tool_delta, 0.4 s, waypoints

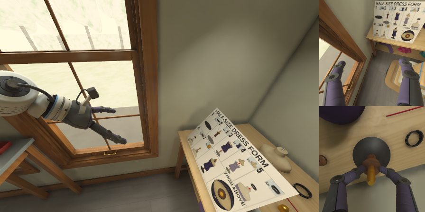R 733 531 10, 0 100 0, 24 0 97, 31, tips 0 -24 144, 0 24 145. L -151 268 268, 55 73 41, 49 11 -87, 126, tips 0 75 146, 0 -74 147. Base. Camera 645, 0 58 81, 100 0 0

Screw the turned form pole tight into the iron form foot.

R500500500500500500527t500484502i500514501 L500500500500500500500 B500500500
